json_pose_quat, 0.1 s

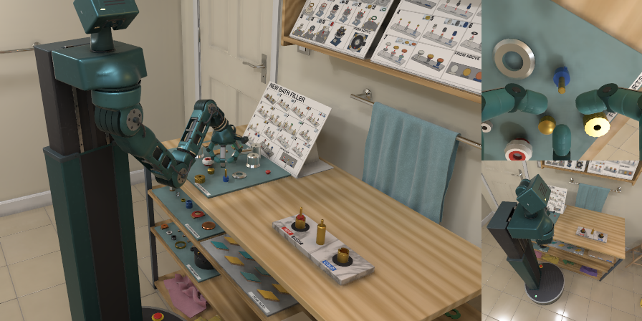R 5 480 77, 0 0 -100, -31 -95 0, 31, tips 0 -24 136, 20 12 137, -21 12 137. Base. Camera 1222 -731 899, -62 66 -42, 73 69 1
{"arm": {"position": [0.005, 0.480, 0.077], "rotation": [0.001, 0.988, -0.157, 0.002], "gripper": 0.031, "thumb": [0.000, -0.024, 0.136], "index": [0.020, 0.012, 0.137], "middle": [-0.021, 0.012, 0.137]}, "base": [0.000, 0.000, 0.000]}

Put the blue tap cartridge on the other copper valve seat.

{"arm": {"position": [0.007, 0.481, 0.076], "rotation": [0.001, 0.983, -0.183, 0.002], "gripper": 0.030, "index": [0.020, 0.011, 0.137], "middle": [-0.020, 0.012, 0.137]}}
